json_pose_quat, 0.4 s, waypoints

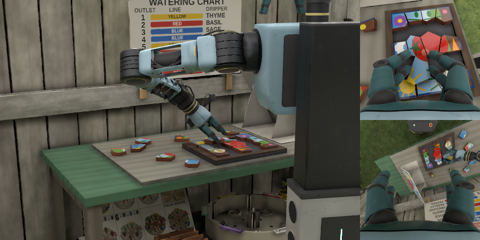R 442 -36 504, 0 0 -100, 0 100 0, 112, tips 19 -66 131, 19 66 131, -19 66 131, -19 -66 131. L 468 180 73, 13 -67 -73, -98 -19 -1, 33, tips 19 25 131, 19 -25 131, -19 -26 131, -19 26 131. Base. Camera -1264 549 545, 96 -13 -23, -14 -99 -1
{"right": {"position": [0.442, -0.036, 0.504], "rotation": [0.001, 0.000, -1.000, 0.001], "gripper": 0.112, "thumb": [0.019, -0.066, 0.131], "index": [0.019, 0.066, 0.131], "middle": [-0.019, 0.066, 0.131], "ring": [-0.019, -0.066, 0.131]}, "left": {"position": [0.468, 0.180, 0.073], "rotation": [0.232, 0.717, -0.593, 0.285], "gripper": 0.033, "thumb": [0.019, 0.025, 0.131], "index": [0.019, -0.025, 0.131], "middle": [-0.019, -0.026, 0.131], "ring": [-0.019, 0.026, 0.131]}, "base": [0.000, 0.000, 0.000]}

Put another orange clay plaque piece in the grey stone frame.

{"left": {"position": [0.466, 0.178, 0.071], "rotation": [0.231, 0.715, -0.597, 0.282], "gripper": 0.034, "thumb": [0.019, 0.025, 0.130], "middle": [-0.019, -0.011, 0.127], "ring": [-0.019, 0.012, 0.128]}}
